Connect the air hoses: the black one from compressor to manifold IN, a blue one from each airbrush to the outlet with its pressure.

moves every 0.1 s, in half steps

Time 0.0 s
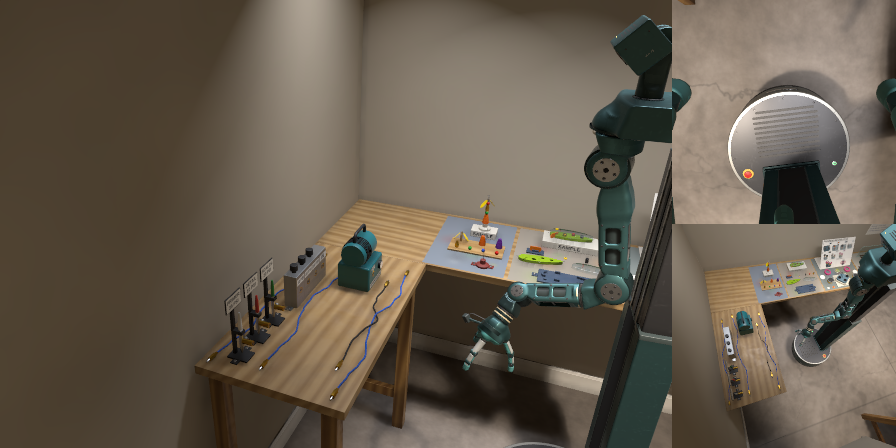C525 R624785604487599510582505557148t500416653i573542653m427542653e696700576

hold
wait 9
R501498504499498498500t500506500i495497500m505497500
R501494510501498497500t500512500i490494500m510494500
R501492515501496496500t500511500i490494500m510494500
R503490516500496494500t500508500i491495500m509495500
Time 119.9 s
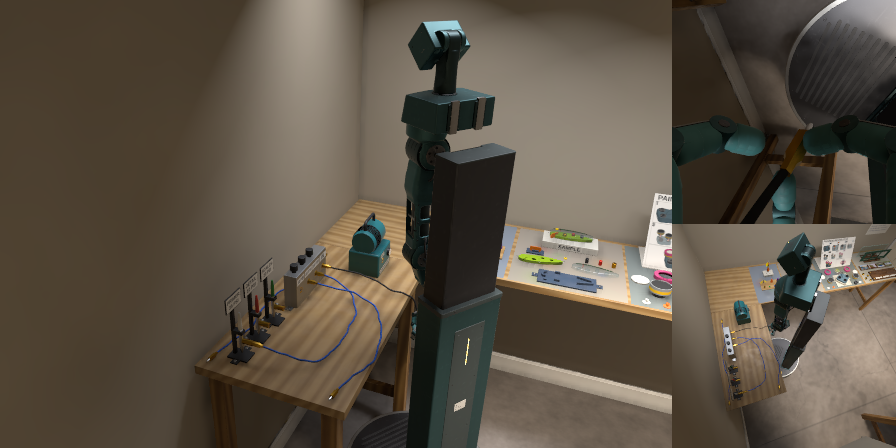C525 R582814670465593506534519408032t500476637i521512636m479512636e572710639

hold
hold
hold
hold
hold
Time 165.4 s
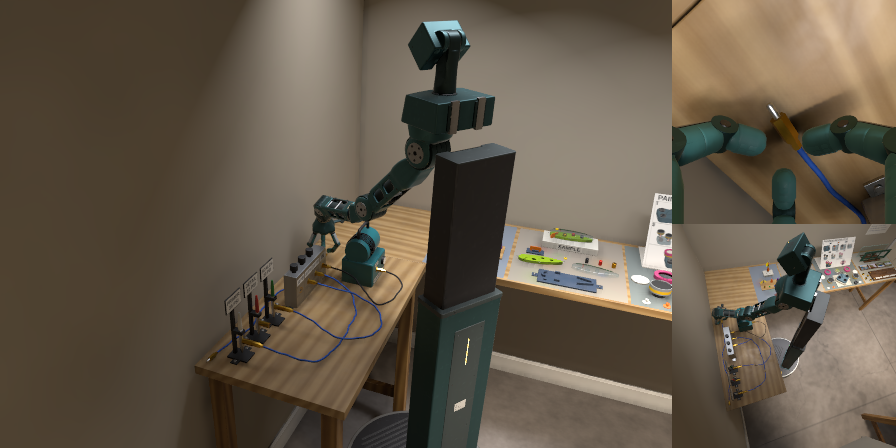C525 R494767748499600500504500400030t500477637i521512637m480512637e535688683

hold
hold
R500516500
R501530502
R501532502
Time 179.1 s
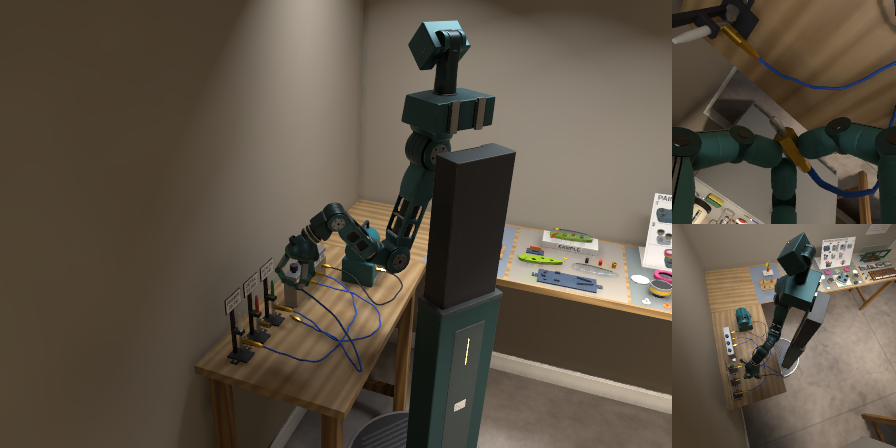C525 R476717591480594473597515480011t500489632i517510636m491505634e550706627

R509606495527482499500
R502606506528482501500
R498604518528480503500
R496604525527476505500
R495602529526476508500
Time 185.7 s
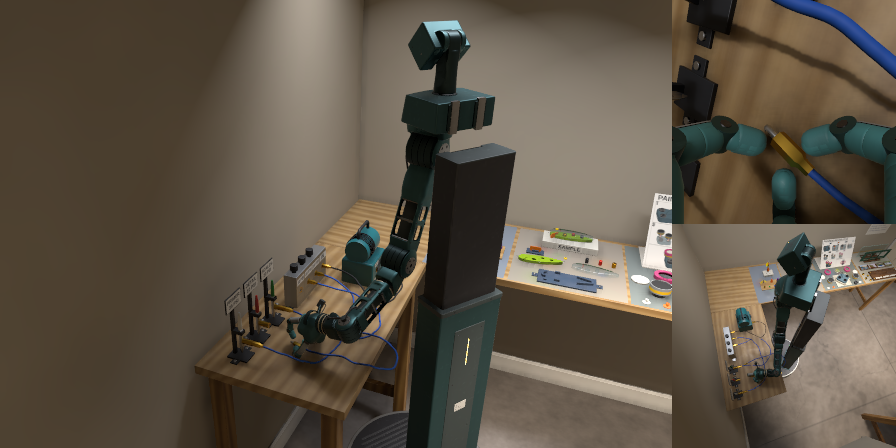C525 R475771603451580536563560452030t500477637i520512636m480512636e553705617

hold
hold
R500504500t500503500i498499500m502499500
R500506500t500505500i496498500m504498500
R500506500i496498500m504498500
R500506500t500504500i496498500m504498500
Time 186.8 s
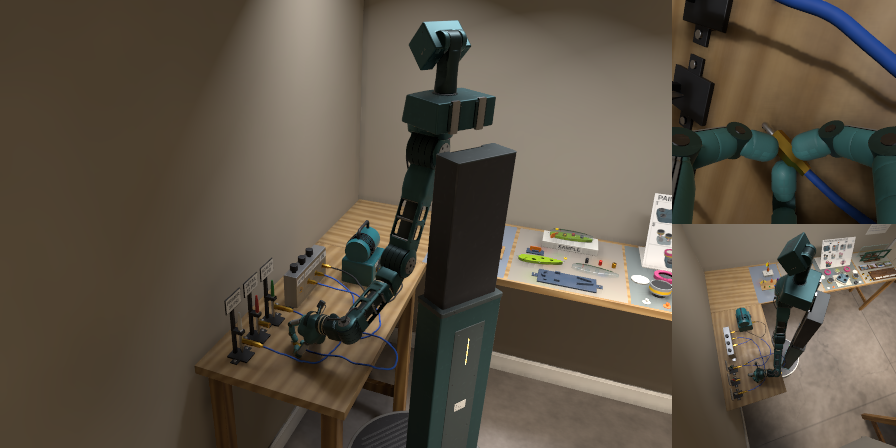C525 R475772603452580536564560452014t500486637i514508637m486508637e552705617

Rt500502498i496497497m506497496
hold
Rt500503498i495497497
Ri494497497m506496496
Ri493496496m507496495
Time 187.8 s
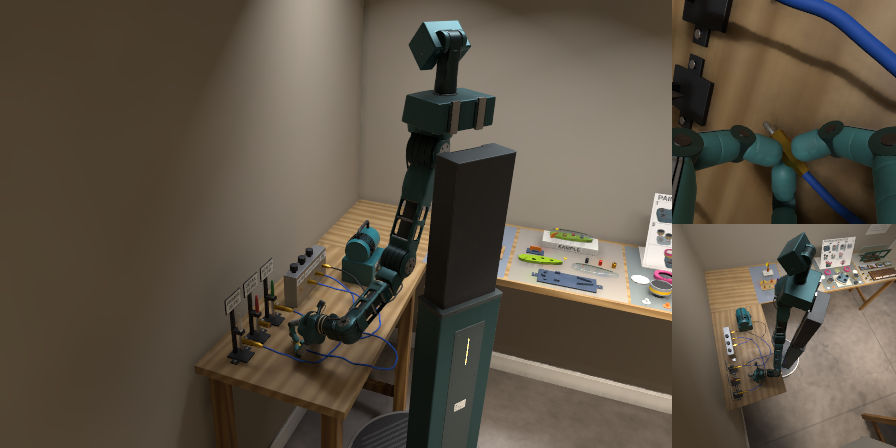C525 R475772603452580536564560452010t500490634i513508636m487507637e552705617

R498474501i489494492m512494491
R498464501501498502500i488494491m512494490
R496460501503492508500i488494491m512494490
R492458503507482514500i488494491m513494490
R482460502512474521500i488494491m513494490
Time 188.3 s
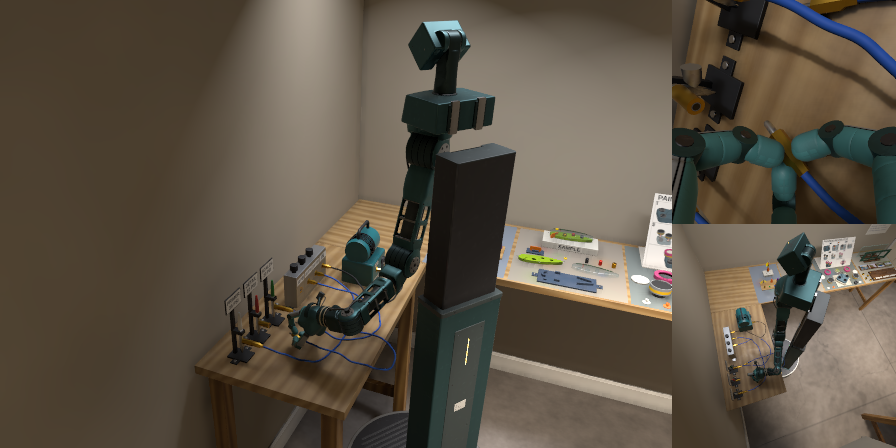C525 R473763603446577534564564457010t500491633i513508636m487507637e557707622

R474468505514472523500t500501500i487494491m513494490
R468480507511476519500i487494491m513494490
R465492510509484514500t500501501i487494491m513494490
R468500511505492509500i487494491m513494490
R474504511i487494491m513494490
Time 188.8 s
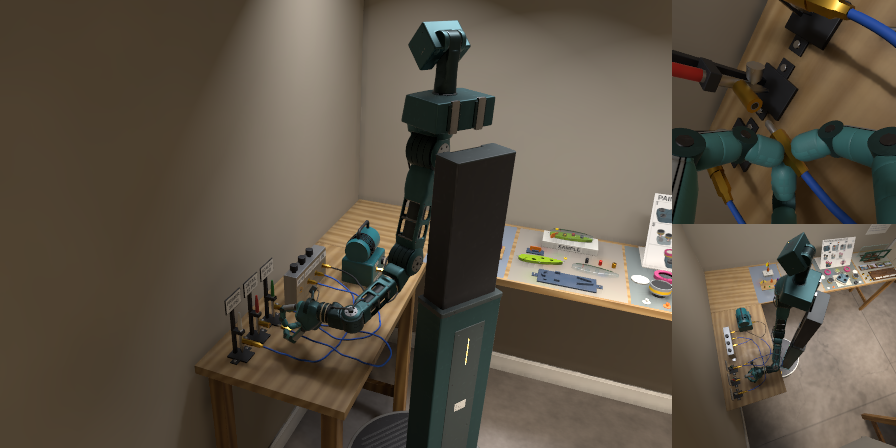C525 R465758605429564530559577475010t500491634i513508636m487507637e559708626

R486504507i487494490m513495490
Ri487494490m513495490
Ri487494490m513495490
Ri487494490m513495490
Ri487495490m513495490
Rt500500501i487495490m514495490
Ri486495490m514495490
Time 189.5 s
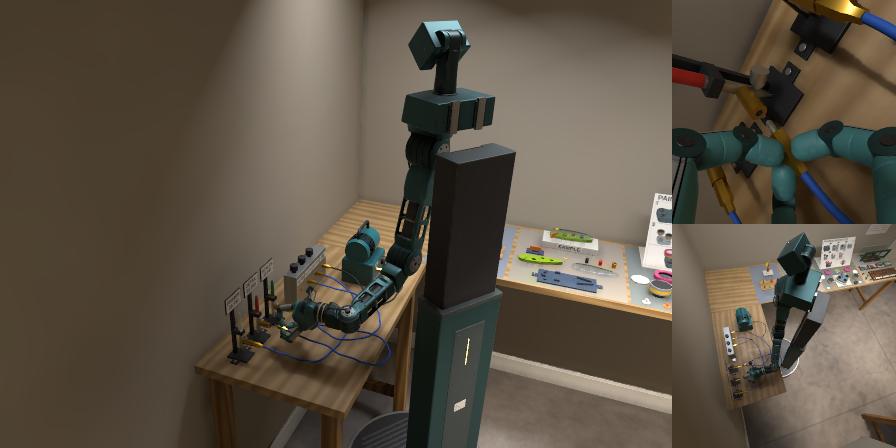C525 R463758606429564530559577475010t500491634i513508636m487507637e558708626

R498500501499498498500i486495490m514495490
R496500501499494496500i486495490m514496490
R491500503497490497500i486495490m514496489
R485500505497488497500i486495489m514496489
R482500504497488497500i486495489m514496489
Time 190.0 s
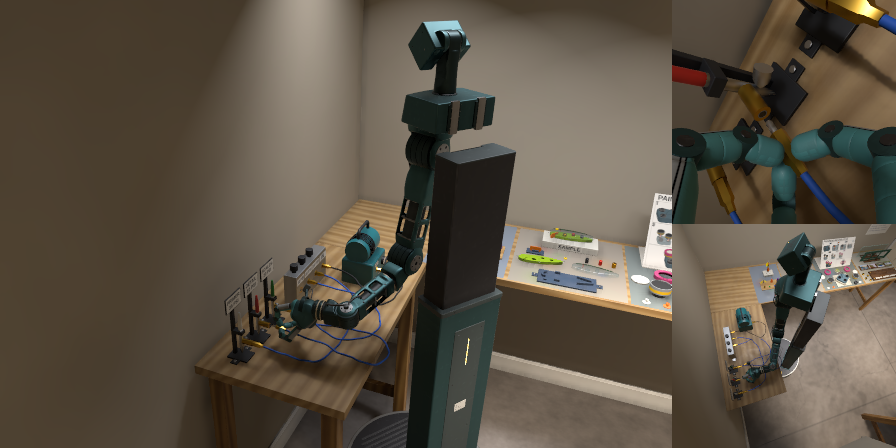C525 R461759606429566524562575478010t500491634i513508636m487507637e559708628

R485500505i486495489m514496489
R486500507t500499502i486495490m514496489
R485500505i486495490m514496489
R487500505i486495490m514496489
Ri486495490m514496489
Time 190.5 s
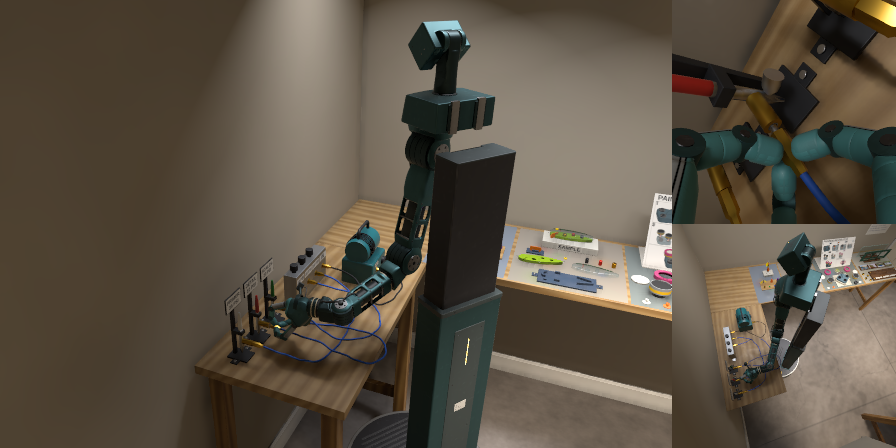C525 R457759608429567522564574479010t500490635i513508636m487507637e558708629

Ri486495490m514496489
R500498500i486495489m514496489
Ri486495489m514496489
Ri486495489m515496489
Ri486496490m514496489
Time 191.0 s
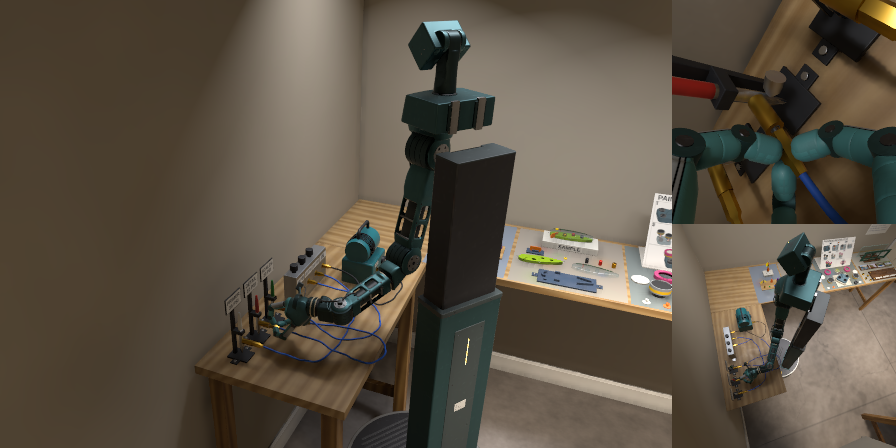C525 R457759608429567522563574479010t500489636i513508636m487507636e558708629

Ri486496490m514496489
Ri486496490m514496489
Ri486496490m514496489
Ri486496490m514496489
Ri486496489m514496489
Ri486496489m515496489
Ri486496489m515496489
R500500500i486496490m515496489
Ri486496490m514496489
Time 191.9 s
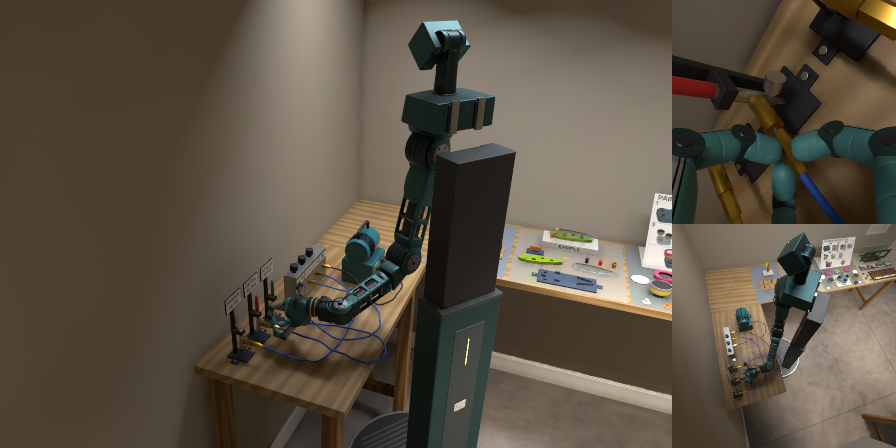C525 R457759608429567522563574479011t500489636i513508636m487507636e558708629

Ri486496490m514497489
Ri486496490m514497489
Rt500504498i482493486m518495486
R498500501t500511492i475489476m525490476
R496500501t500517486i470485465m530486465
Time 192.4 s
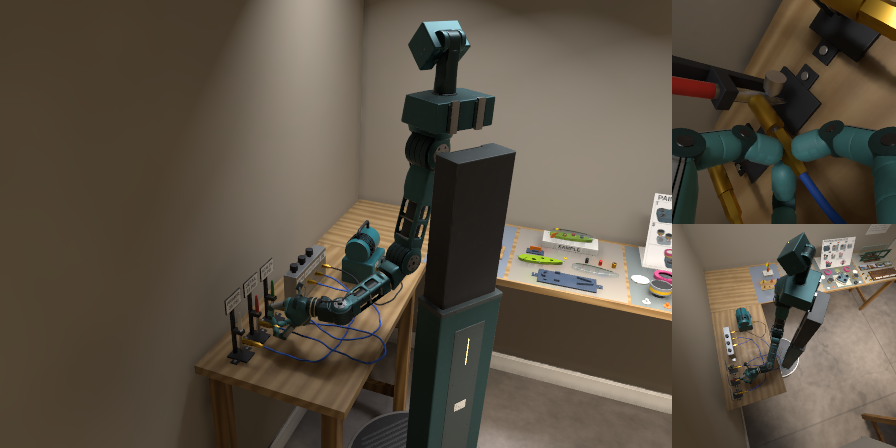C525 R457759608429567522563574479010t500491634i513508636m488507636e558708628

R494500502t500515488i469485464m530486465
R492500503t500512493i469485463m530486465
R489498504t500507500i468485462m531486464
R486496507500500500500t500498508i468485461m531487463
R480496509t500495511i468485461m531487464
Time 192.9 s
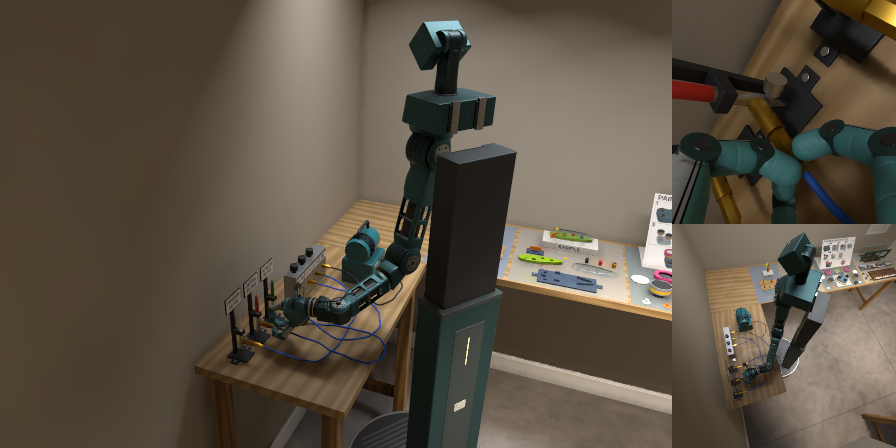C525 R456759608429568521564574479006t500504623i514508636m488507636e557708628

R474494511t500492512i468485461m530488464
R470494512t500502501i471483468m528484469
R467496514
R465496514
R467496514t500501504
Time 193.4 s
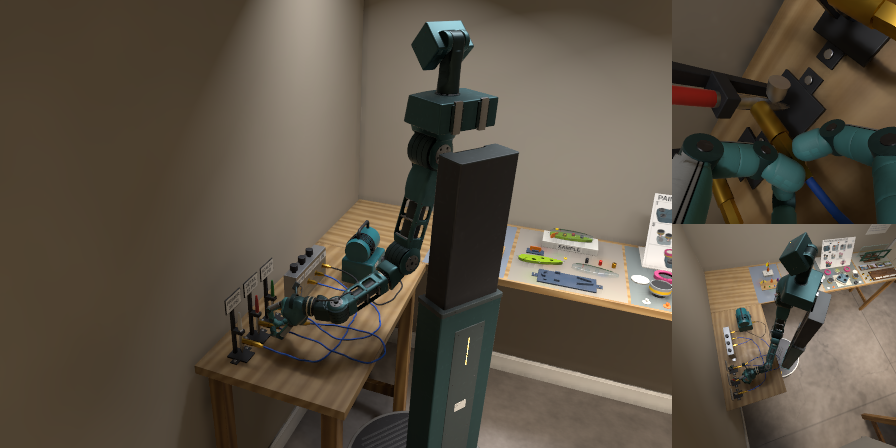C525 R454759609430568521565573479007t500506620i514508636m488507635e555708628

Rt500498506i471483469
Rt500498507
hold
hold
R483494506
R492494503
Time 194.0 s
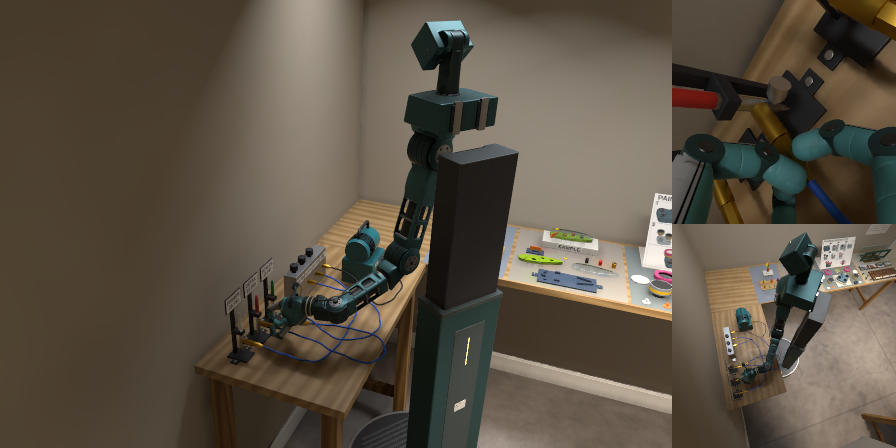C525 R454759609430568521565573479007t500506619i514508636m488507636e555708628

R500496500
R506496498
R508496497i471483468m527484468
R509496497i471483467
Rt500499505m527484466
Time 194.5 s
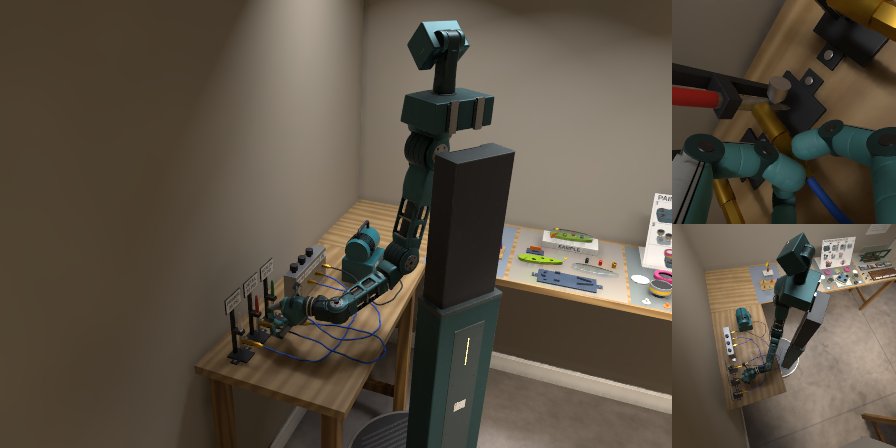C525 R455759609429567522564574478006t500506621i513508637m489507637e556708628

Rt500499504i471483466
hold
hold
R504498499t500500502i482490485m517490485
R498498501t500501500i499500500m501500500
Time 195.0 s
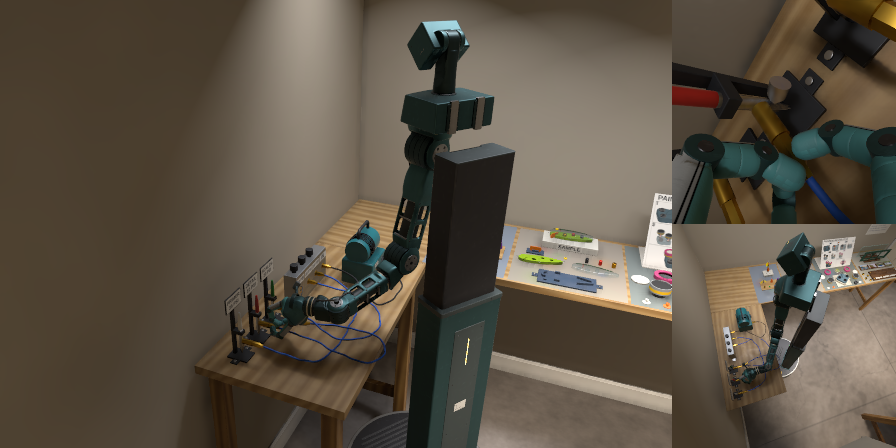C525 R455759609429567521564574479007t500506621i514508637m489507637e557708628

R494498502t500499500i501500500m499500500
R492500503t500498500i501501500m499501500
R492502503t500497501i501501500m498501500
Rt500496501i502501500m497501500
Rt500486507i506503499m493504499
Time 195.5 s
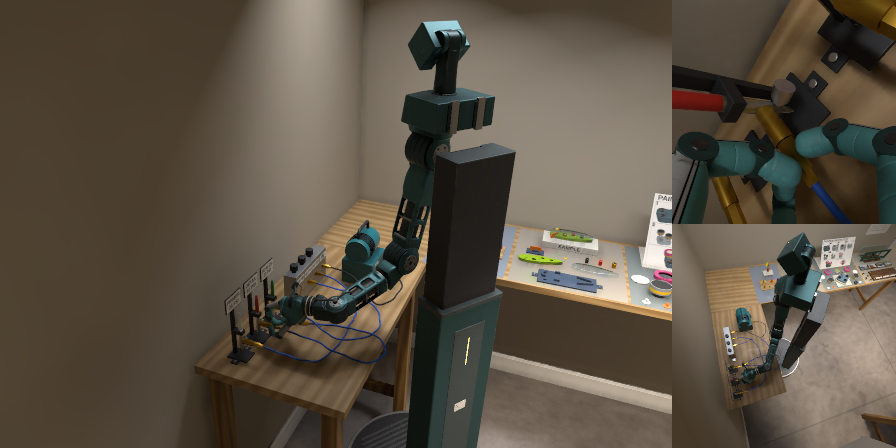C525 R453759609429567521564574479008t500502622i517510638m486508637e556708628

R502500499t500483511
R509492497t500485511i503502499m498501500
R520482495t500490507i499499500
R528466495t500494504i497498500m502499500
R534456499499498498500i497498500
